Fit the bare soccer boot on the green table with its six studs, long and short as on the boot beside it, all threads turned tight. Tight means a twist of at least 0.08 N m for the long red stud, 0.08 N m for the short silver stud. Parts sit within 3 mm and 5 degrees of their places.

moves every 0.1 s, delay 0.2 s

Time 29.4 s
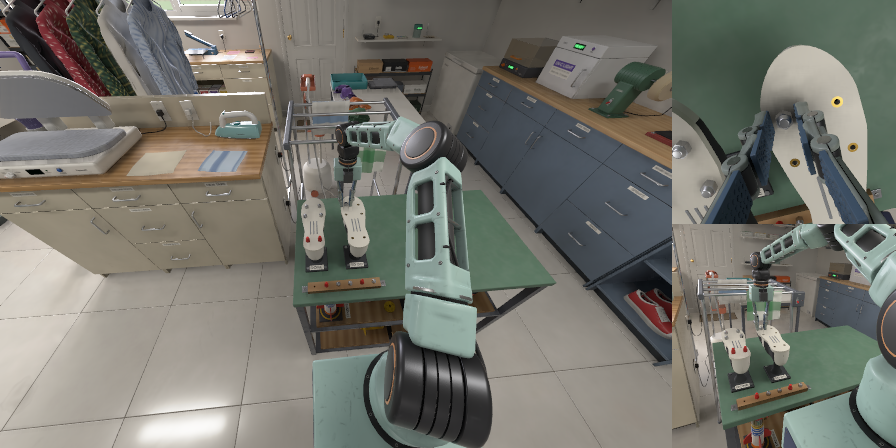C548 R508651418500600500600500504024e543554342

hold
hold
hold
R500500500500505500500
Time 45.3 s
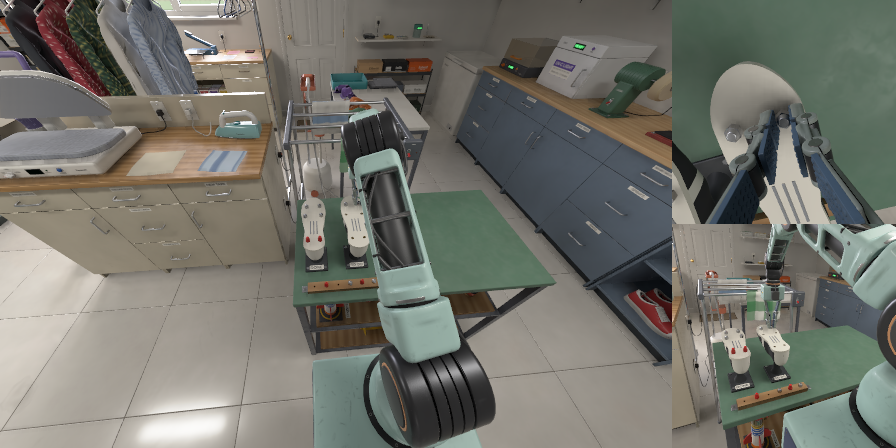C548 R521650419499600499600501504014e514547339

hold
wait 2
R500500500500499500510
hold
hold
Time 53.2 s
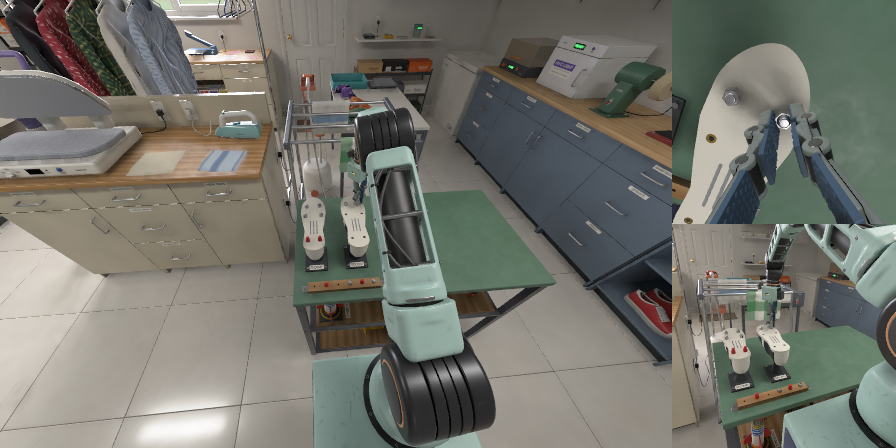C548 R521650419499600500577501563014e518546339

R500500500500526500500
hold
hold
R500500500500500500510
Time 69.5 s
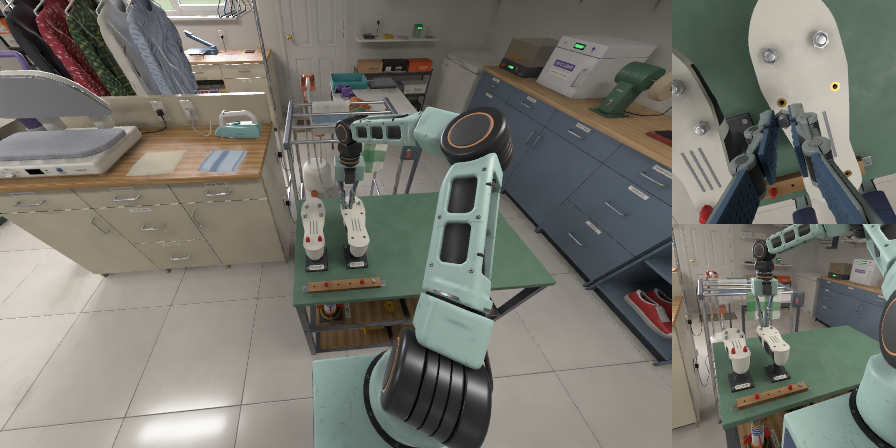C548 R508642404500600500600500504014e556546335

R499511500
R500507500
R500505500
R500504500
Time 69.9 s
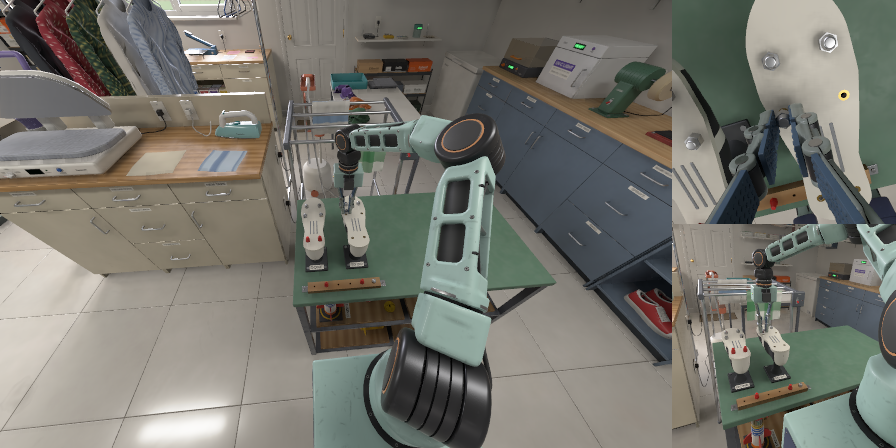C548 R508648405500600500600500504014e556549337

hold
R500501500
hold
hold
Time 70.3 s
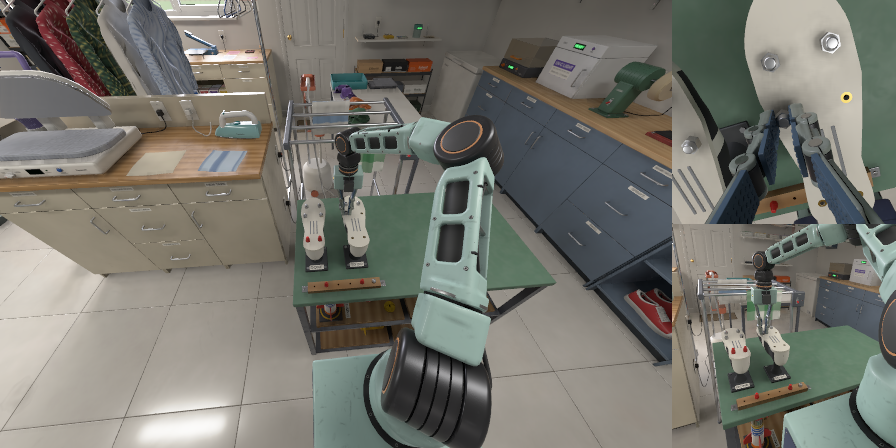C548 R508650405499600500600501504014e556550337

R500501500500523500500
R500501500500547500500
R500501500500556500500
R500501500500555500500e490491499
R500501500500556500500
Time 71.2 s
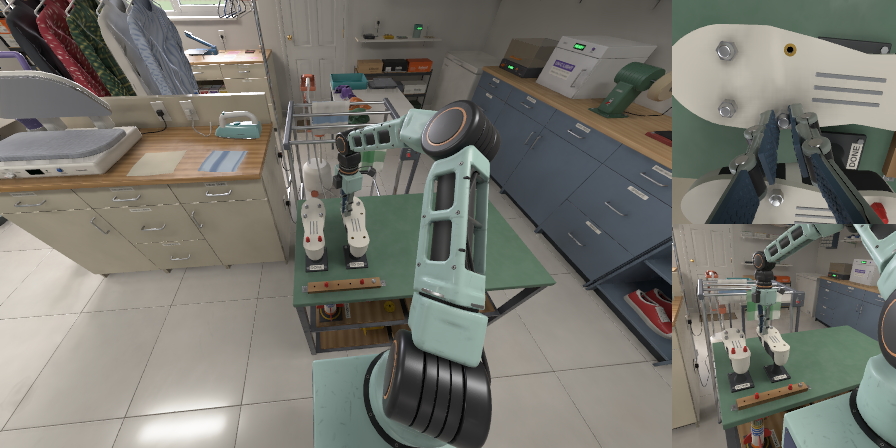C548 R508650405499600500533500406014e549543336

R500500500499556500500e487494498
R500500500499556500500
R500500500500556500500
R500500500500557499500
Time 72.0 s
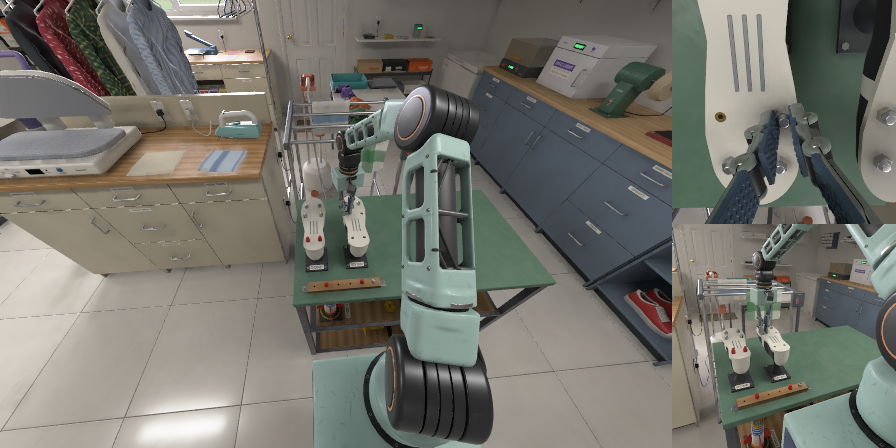C548 R508650405499600500403499477014e536536333

R500499500499556499500
R500499500500557499500
R500499500500556500500
R500499500500556500500
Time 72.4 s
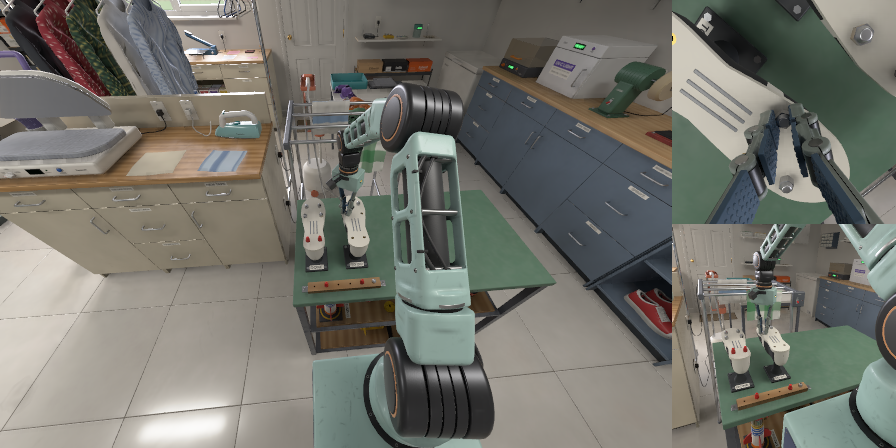C548 R508650405499600499418500557014e529535332

R500499500500555499500e486498498
R500499500500556499500
R500499501500556500500
R500499501500556500500
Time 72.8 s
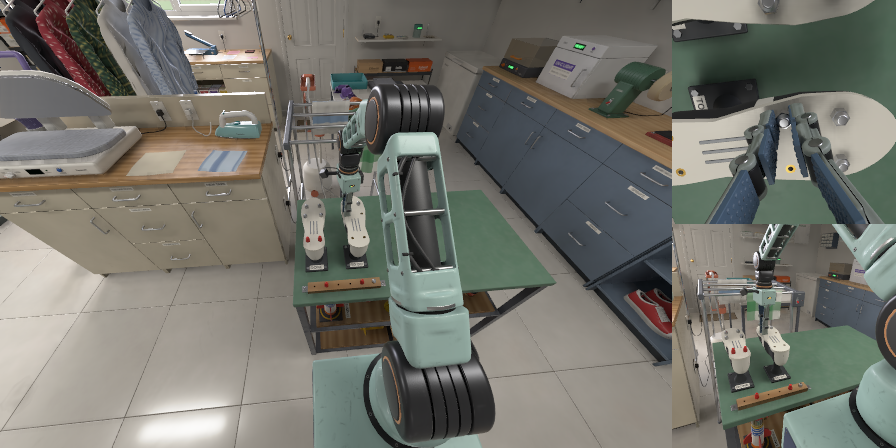C548 R508650405499600500487500599014e522534331

R500499501500556500500
R500498501500556500500
R500498501500556499500
R500498501500556499500
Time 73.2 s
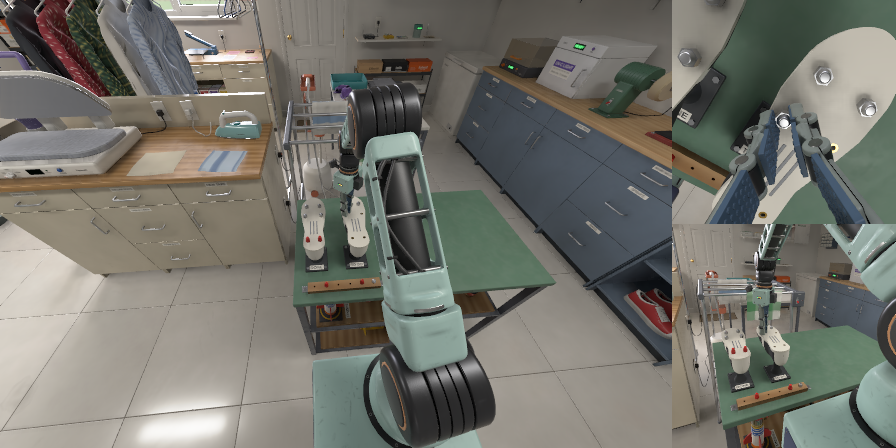C548 R508650405499600500566501575014e515534331

R500498501500552500500e476506497
R500498501500533500500
hold
hold
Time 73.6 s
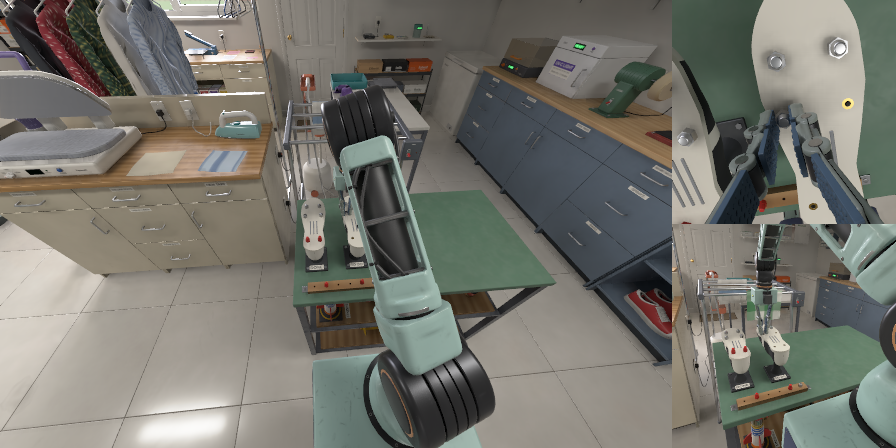C548 R508650405499600499600501508014e506535329

hold
R500500500500500500500
hold
hold
hold
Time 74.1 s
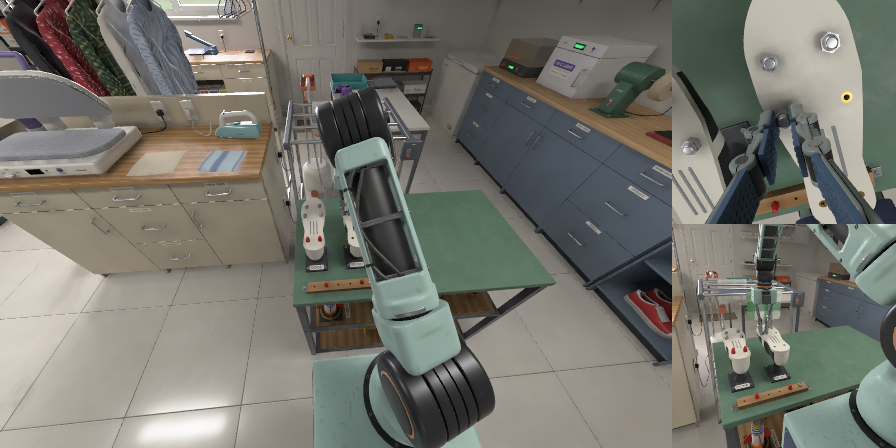C548 R508650405499600499600501503014e505536329

R500500500500500500500
hold
hold
hold
R500500500500500500510
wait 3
R500500500500494500500
R500499500500474500500e498500499
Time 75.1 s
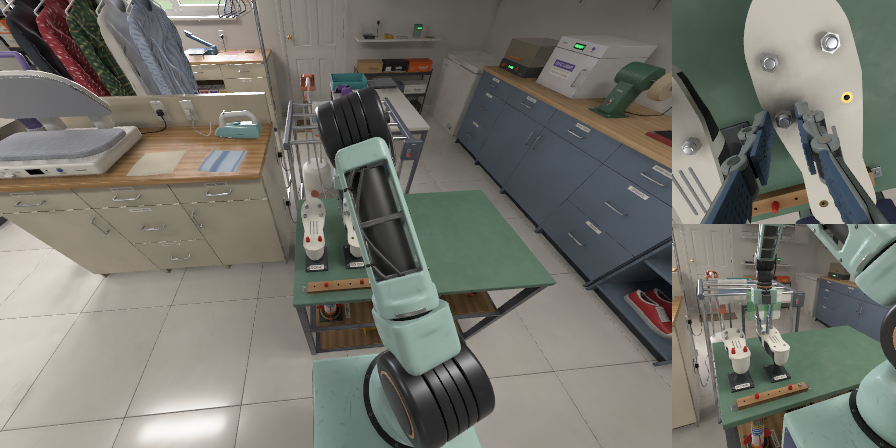C548 R508650405499600499600501503024e505536329

R500498501500454500500
R500499501500445500500
R501500501501444500500
R500500500501444500500
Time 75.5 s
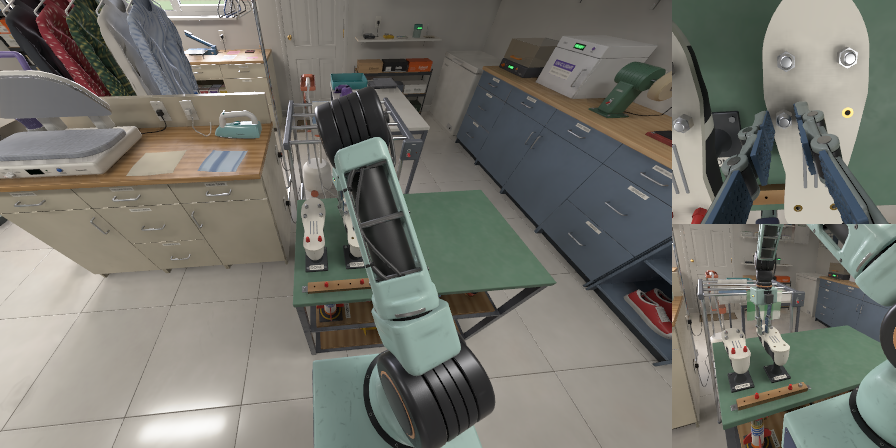C548 R508650405499600499592501538024e505536329

R499500499500444500500
R500500500500444500500
R501500500500444500500
R500500500500444500500
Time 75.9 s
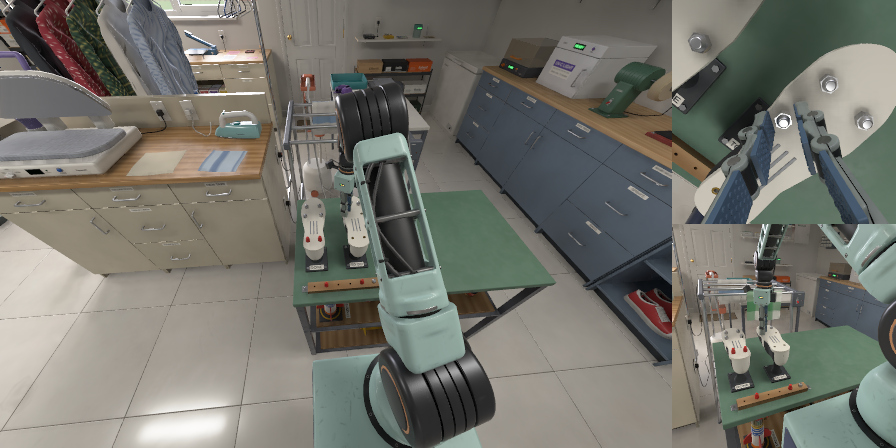C548 R508650405499600500533500594024e512534330

R500500500500444500500
R500500500500444500500
R500500500500444500500
R500500500500444500500
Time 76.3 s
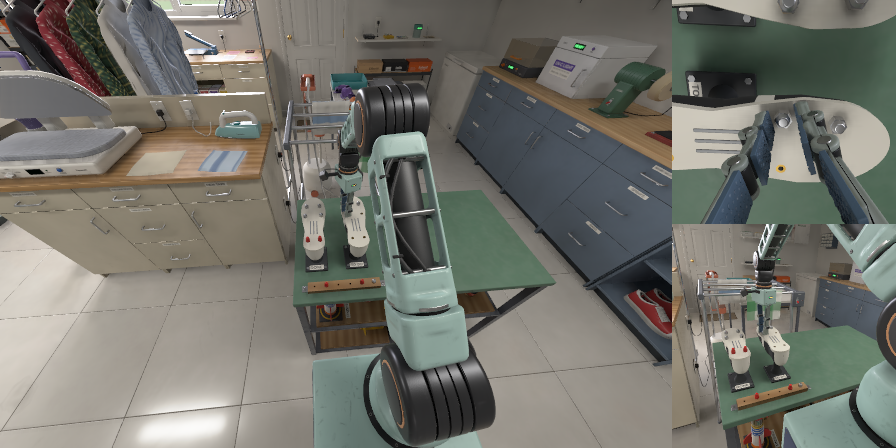C548 R508650405500600500452500588024e518534331

R500500500500444500500e520502503
R500500500500444500500
R501500500499445500500
R500501500499445500500
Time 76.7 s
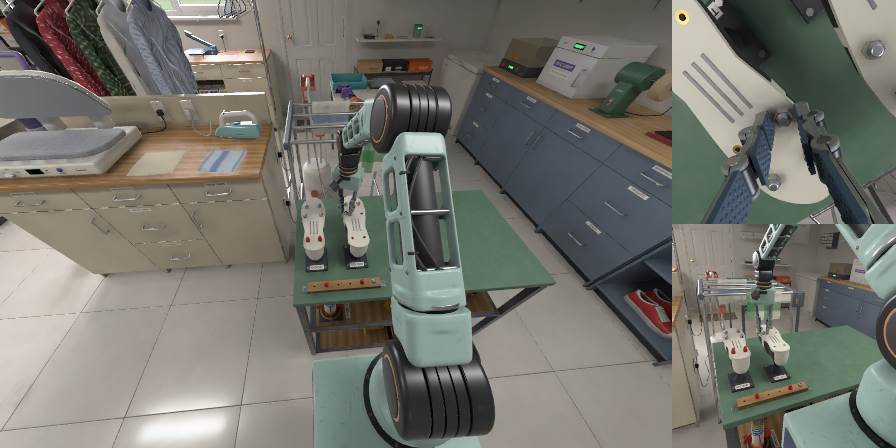C548 R508650405500600500403500522024e526534332

R500501500500444501500
R500500500500444501500
R500500499500443500500
R500501500500444500500
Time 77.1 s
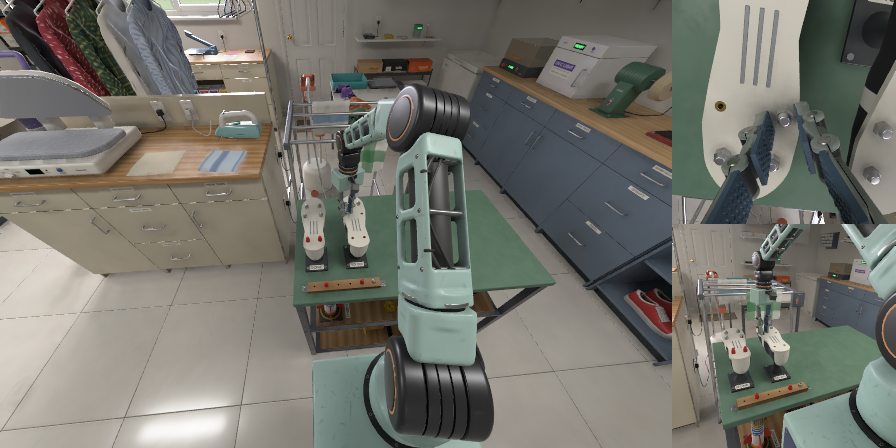C548 R508650405499600500417499444024e533536333

R500501499500445500500
R500500500500444500500
R500500500500443500500e518509503
R500500500500443500500
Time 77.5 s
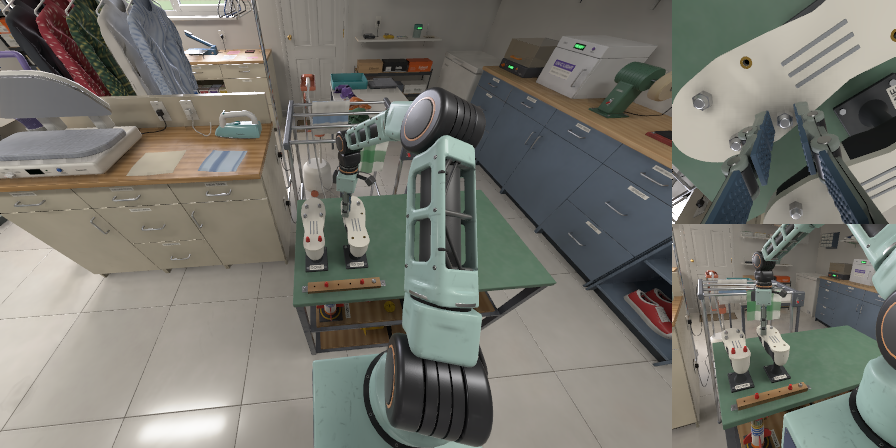C548 R508650405499600500487499401024e539538334

R500500500500444501500
R499500500500444501500
R500500500500445500500
R500501500500444500500
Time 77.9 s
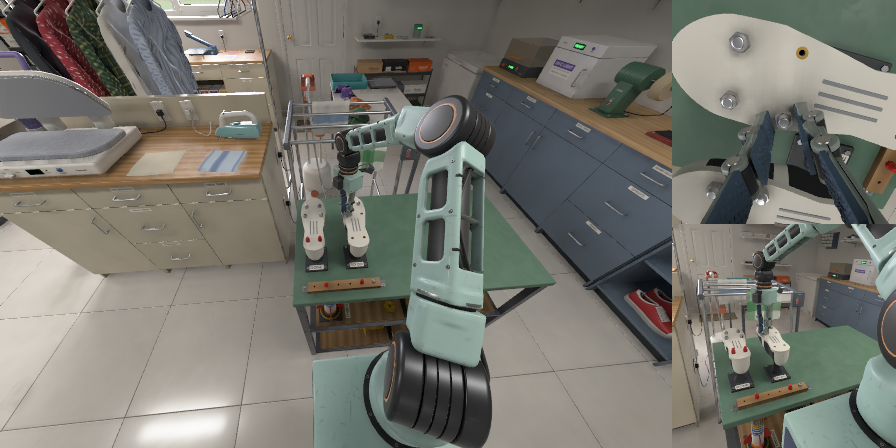C548 R508650405499600499566500425024e546542336

R499501500500450500500e517514503
R501500500500469500500
hold
R499500500
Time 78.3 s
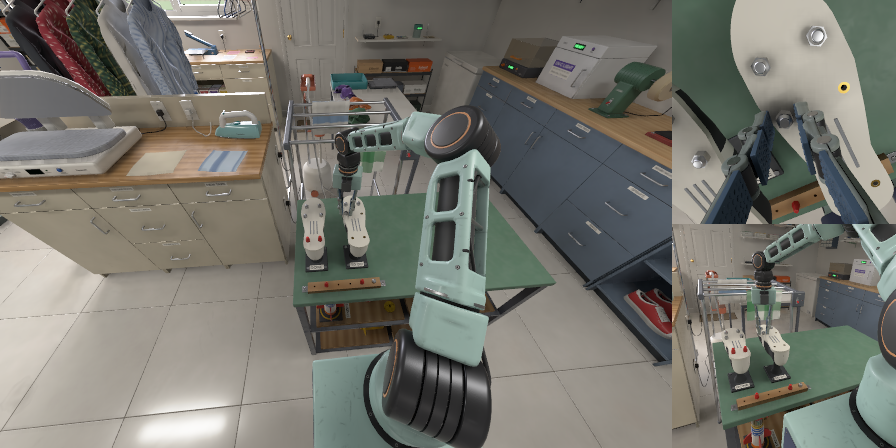C548 R508650405500600499600500495024e552547337

hold
hold
R500500500500500500476
hold
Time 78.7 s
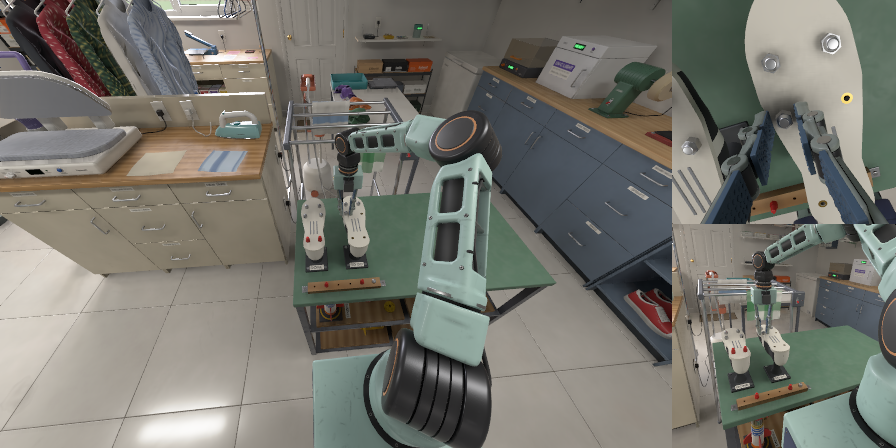C548 R508650405500600499600500504024e553548337

hold
hold
hold
hold
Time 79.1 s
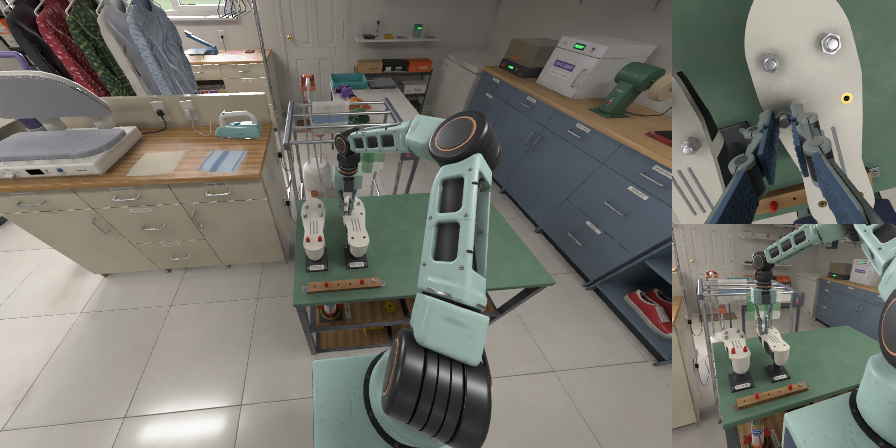C548 R508650405500600499600500504014e553548337

hold
R500500500500515500500
R500500500500537500500
R500500500500551500500
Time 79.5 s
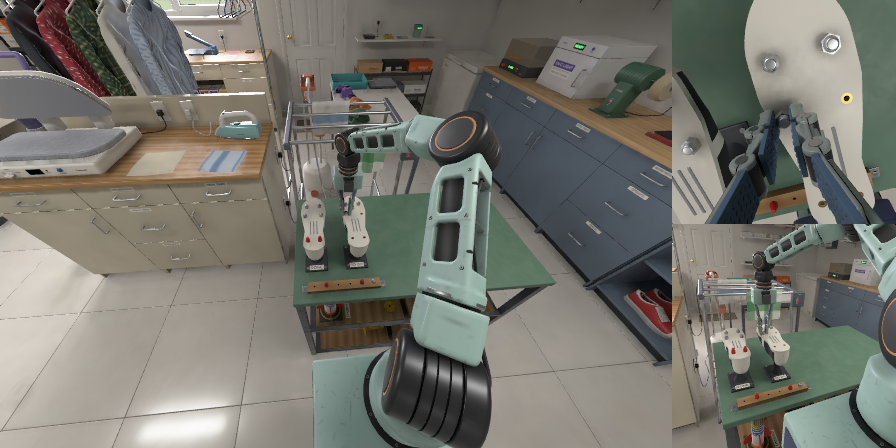C548 R508650405500600499600500504014e553548337

R500500500500556500500
R500500500500556500500
R500500500500556500500
R500500500500556499500e487492498
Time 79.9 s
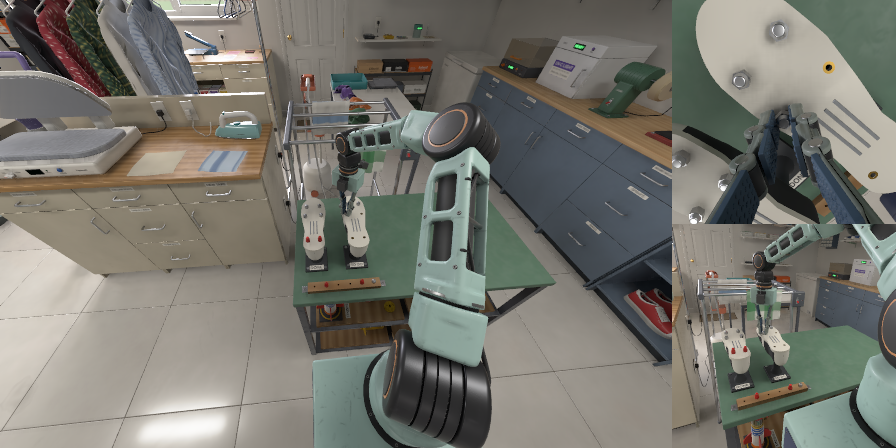C548 R508650405499600499581500441014e549544336

R500500500500556499500
R500500500500556500500
R500500500500557500500
R500500500500556500500
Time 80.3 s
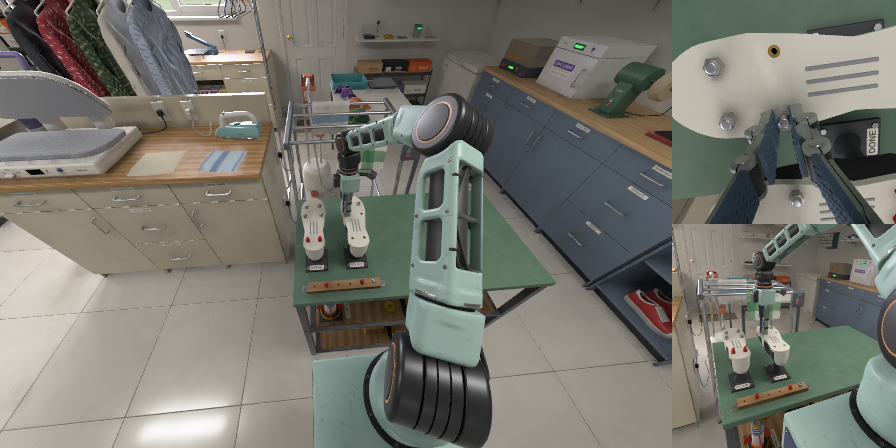C548 R508650405499600500511500401014e543540335

R500500500500556500500
R500500500499556500500
R500500500499555500500
R500500501500556500500
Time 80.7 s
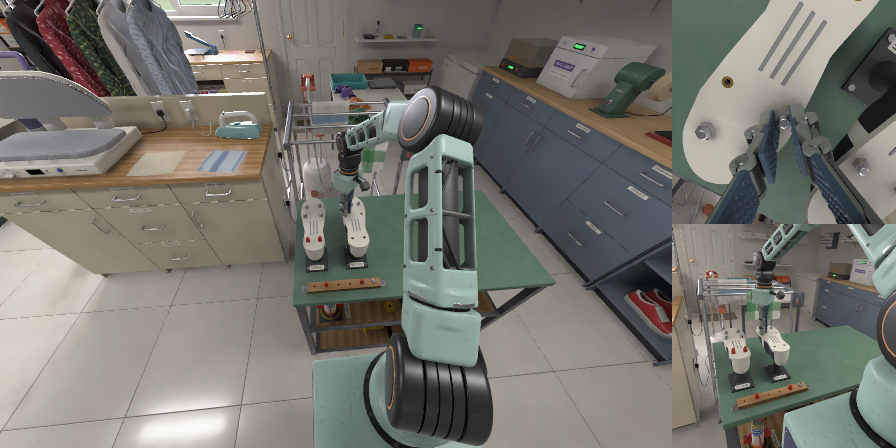C548 R508650405499600500433499426014e536537334

R500500501500557499500
R500500501500556499500e486498498
R500500501500555500500
R500500500500556500500
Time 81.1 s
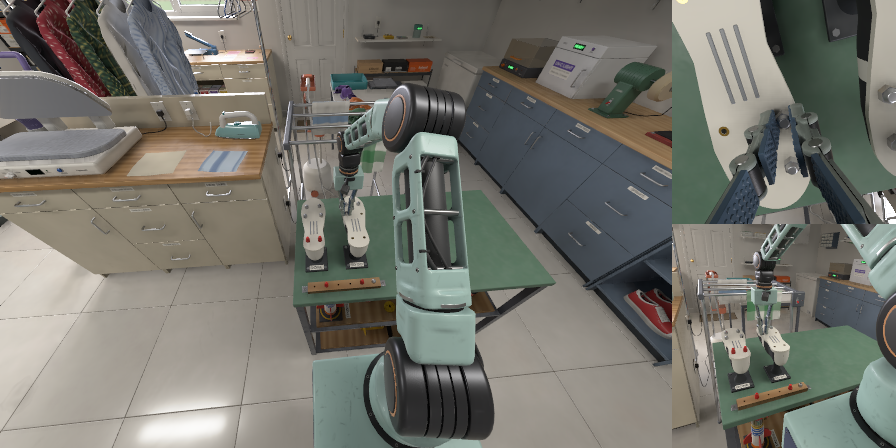C548 R508651405499600500400499501014e529535333

R500500500500556499500
R500500500500556499500
R501500500500556500500
R501500500500557500500
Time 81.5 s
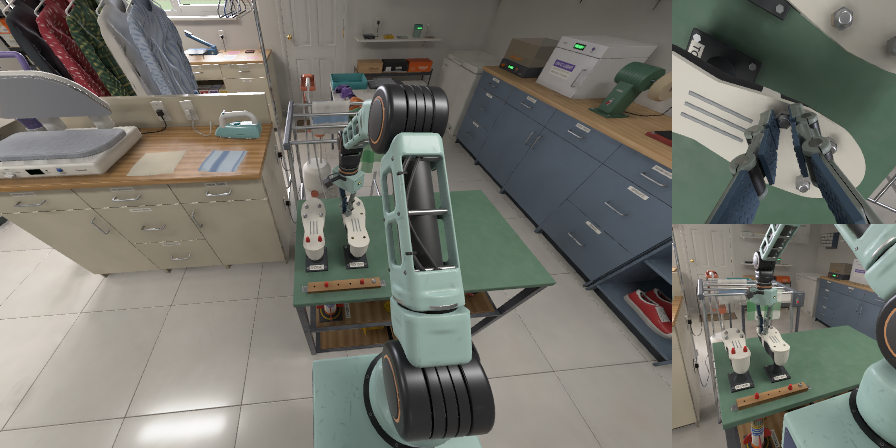C548 R508651405499600500433500574014e523534332

R501500500500556499500
R501500500499555499500
R501500500499556500500
R501500500500557500500
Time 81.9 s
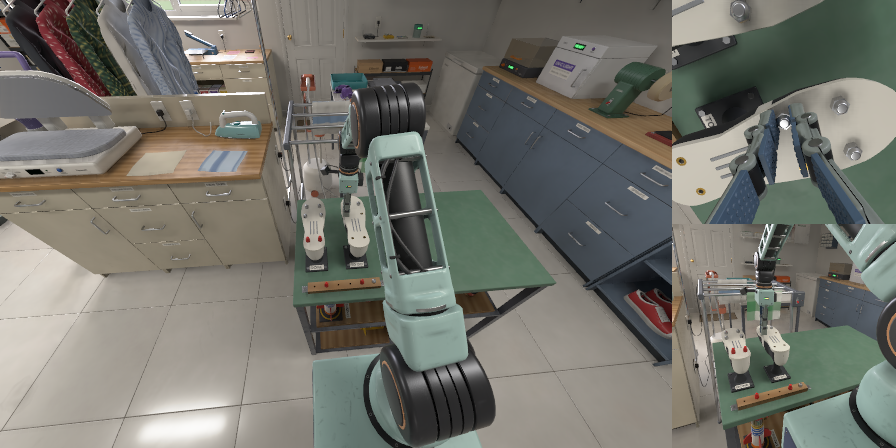C548 R508651405499600500510500599014e515534330

R500500500500556499500
R500500500499556499500
R500500499499556499500
R500500499500541499500e482505497
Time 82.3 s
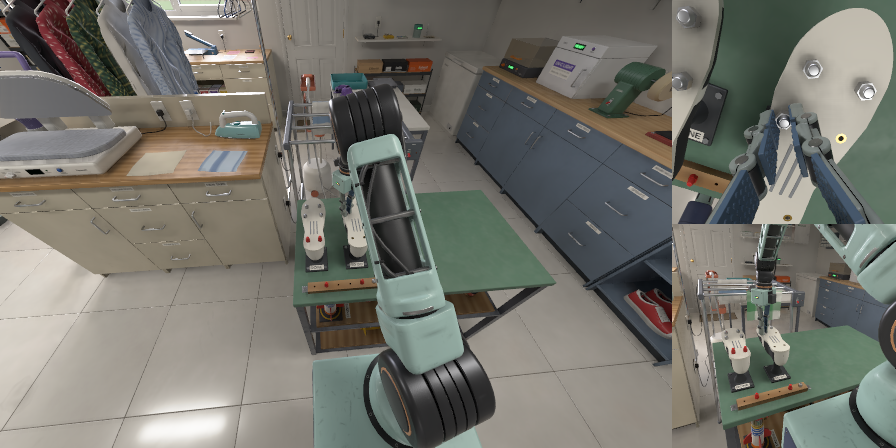C548 R508651405499600500581501559014e508535330

R500500500500519500500
hold
hold
R500500500500500499510
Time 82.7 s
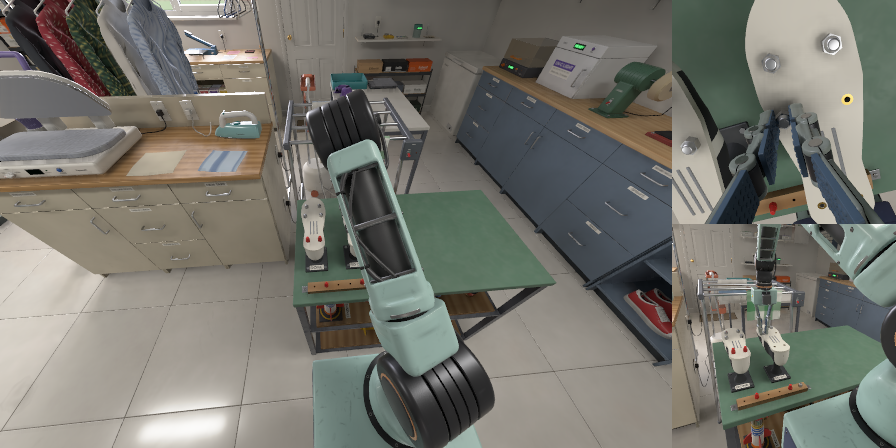C548 R508651405499600500600501504014e502537329

hold
hold
hold
R500500499500494501500
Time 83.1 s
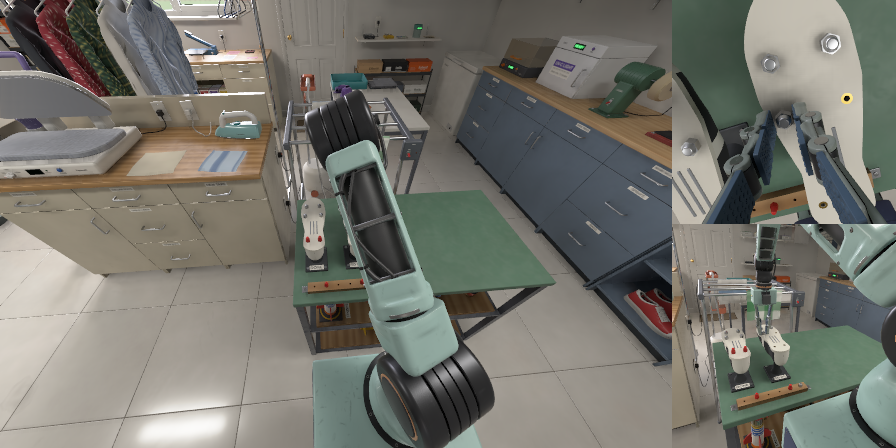C548 R508651405500600500600500504024e501537329

R500500499500474501500
R501500500500455500500
R500500501500446500500
R500500501500444500500
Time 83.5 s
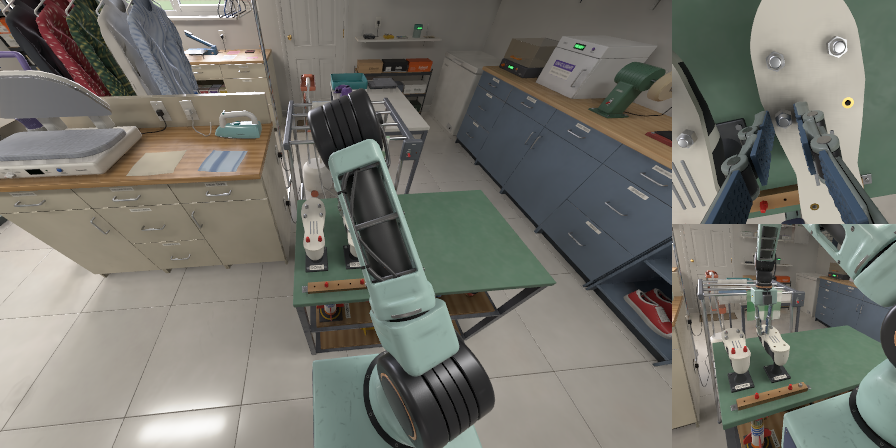C548 R508651405499600500598501521024e503537329

R500500500500444500500
R500499500500444500500
R500499500500444500500
R500500500500444501500
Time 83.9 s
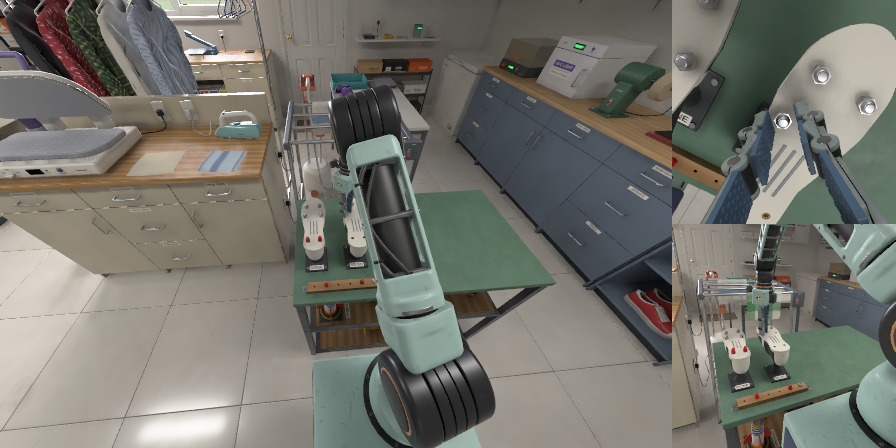C548 R508651405500600499552501586024e509535330

R500501500500444501500
R500500500500444500500
R500500500500444500500
R500500500500444500500
